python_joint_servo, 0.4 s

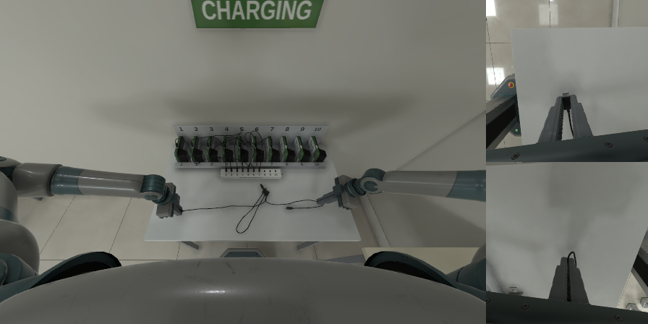R joints 73 70 -124 111 77 -30 -39, 403 -370 52, 6 34 -94, -98 18 1, 2. L joints 64 57 -116 125 46 -62 0, 361 298 46, 0 -1 -100, 99 13 0, 15. Torso joints 911. Base. Head 0 56. Camera 126 -1 804, 56 0 -83, 0 -100 0
right.servo_j([1.266, 1.224, -2.168, 1.936, 1.341, -0.518, -0.673])
right.gripper.move(0.002)
left.servo_j([1.110, 0.997, -2.018, 2.177, 0.810, -1.087, -0.005])
left.gripper.move(0.015)
torso.move(0.911)
base.move(0.000, 0.000, 0.000)
head.move(-0.002, 0.977)

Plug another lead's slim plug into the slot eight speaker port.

right.servo_j([1.269, 1.241, -2.169, 1.916, 1.392, -0.515, -0.741])
right.gripper.move(0.000)
left.servo_j([1.115, 1.025, -2.022, 2.170, 0.817, -1.070, -0.035])
left.gripper.move(0.008)
